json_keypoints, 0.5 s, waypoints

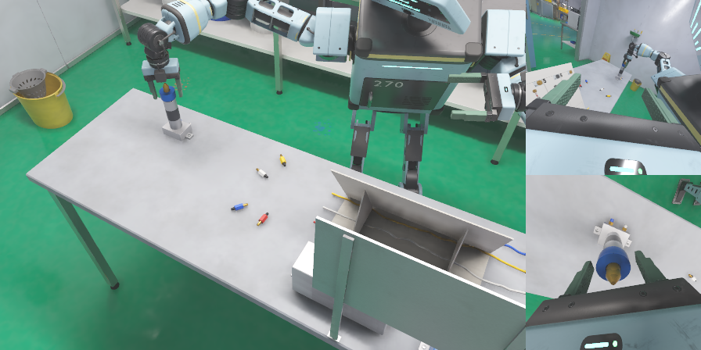R 234 -771 174, 1 0 -100, -24 97 0, 74. L 430 70 381, -1 -100 -7, -99 0 14, 110. Camera 1354 -199 1073, -66 -16 -74, -17 98 -6
{"right": {"points": [232.4, -771.5, 294.0, 245.1, -816.9, 174.0, 222.3, -725.4, 174.0]}, "left": {"points": [431.8, 189.6, 389.8, 366.0, 70.0, 390.4, 494.8, 69.8, 372.5]}}

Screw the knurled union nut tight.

{"right": {"points": [232.2, -771.4, 337.8, 245.1, -816.7, 217.7, 221.9, -725.3, 217.8]}, "left": {"points": [431.2, 190.1, 390.0, 365.4, 70.5, 390.6, 494.2, 70.2, 372.8]}}
